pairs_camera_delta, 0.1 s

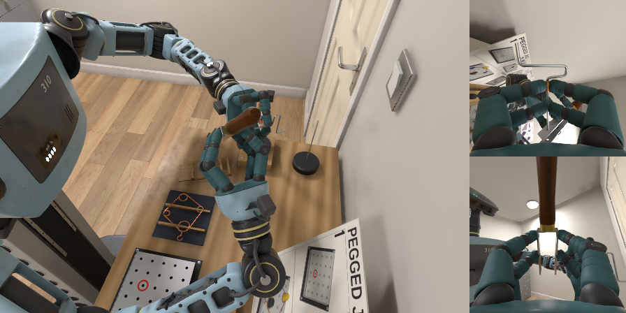R -12 -33 473, -26 -97 2, 91 -23 34, 24, tips 18 -20 130, 19 20 130, -19 20 130, -19 -20 130. L 51 -42 532, 41 62 -67, 4 -74 -67, 0, tips 19 8 109, 19 -9 108, -19 -8 108, -19 8 109. Base. Camera 699, 1 -65 -76

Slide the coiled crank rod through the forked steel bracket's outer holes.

R: position x=+0 y=+0 z=+0 rotation rx=-0.1 ry=-0.1 rz=+0.0 grip=-15 thumb thumb_x=+0 thumb_y=+26 thumb_z=-12 index index_x=+1 index_y=-41 index_z=-25 middle middle_x=+1 middle_y=-41 middle_z=-25 ring ring_x=+1 ring_y=+41 ring_z=-27 | L: position x=-9 y=+2 z=-4 grip=+1 thumb thumb_x=+0 thumb_y=-1 thumb_z=-2 index index_x=+0 index_y=+3 index_z=-2 middle middle_x=+0 middle_y=+1 middle_z=-1 ring ring_x=+0 ring_y=-3 ring_z=-3 | base forward=+0 left=+0 turn_left=+0.0
